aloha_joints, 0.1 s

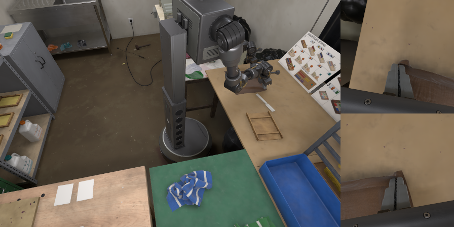R joints 17 -2 -18 76 23 -74 6, 576 -180 866, 34 -6 -94, -19 -98 -1, 2. L joints 33 -8 -23 51 -3 -64 16, 645 66 868, 34 -6 -94, -19 -98 0, 1. Torso joints 945. Base. Camera -466 -912 1864, 21 60 -77, 93 -37 -4
[0.568, -0.135, -0.403, 0.882, -0.051, -1.114, 0.288, 0.01, 0.290, -0.041, -0.320, 1.331, 0.402, -1.286, 0.110, 0.01, 0.945, 0.000, 0.000, 0.000]

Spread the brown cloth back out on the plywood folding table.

[0.579, -0.139, -0.402, 0.850, -0.050, -1.091, 0.287, 0.00, 0.293, -0.045, -0.315, 1.316, 0.397, -1.272, 0.110, 0.00, 0.945, 0.000, 0.000, 0.000]
